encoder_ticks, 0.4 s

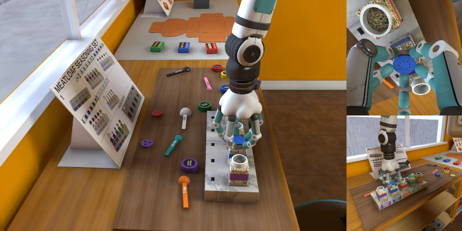R joints -14 53 112 0 15 -76, 498 111 122, 0 0 -100, 0 100 0, 38, tips 0 -27 144, 26 -9 145, 16 22 145, -16 21 145, -25 -9 145. Torso joints 887. Base. Camera 671 837 660, -1 -85 -53, -100 4 -4
1887,2654,3318,2049,2218,1184,38,0,-27,144,26,-9,145,16,22,145,-16,21,145,-25,-9,145,887,0,0,2048

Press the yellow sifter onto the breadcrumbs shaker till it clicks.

1888,2652,3320,2048,2218,1183,55,0,-35,146,34,-11,146,21,29,146,-21,29,146,-35,-11,146,887,0,0,2048
